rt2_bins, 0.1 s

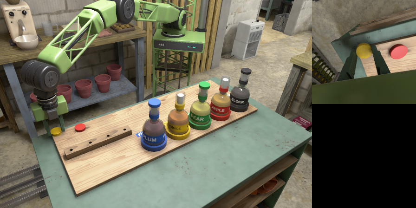R 1114 -343 19, 0 -1 -100, -66 75 -1, 39. Base. Camera 1735 123 638, -81 -11 -58, -15 99 2

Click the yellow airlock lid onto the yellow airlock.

0 128 128 131 128 128 128 252 128 128 128
